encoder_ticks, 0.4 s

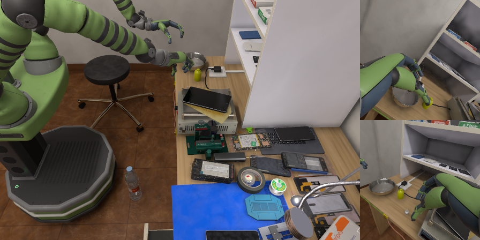R joints -12 41 1 98 -50 -5 47, 732 9 914, 12 40 -91, 94 25 23, 39, tips 15 13 147, 23 67 144, 6 68 144. L joints 9 34 -15 117 -41 -56 75, 719 290 925, 58 -73 -35, -81 -56 -17, 61, tips 15 -3 145, 23 -79 143, 6 -79 143. Torso joints 394. Camera 708 -918 1560, 2 70 -72, 100 -3 1
1910,2510,2065,3168,1475,1986,2579,39,15,13,147,23,67,144,6,68,144,2155,2438,1882,3377,1587,1413,2907,61,15,-3,145,23,-79,143,6,-79,143,394

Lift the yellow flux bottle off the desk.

2027,2688,2341,2948,1401,2305,2364,40,15,14,146,24,68,144,6,69,143,2111,2569,1882,3239,1633,1431,2858,63,15,-2,145,24,-79,143,6,-80,143,394
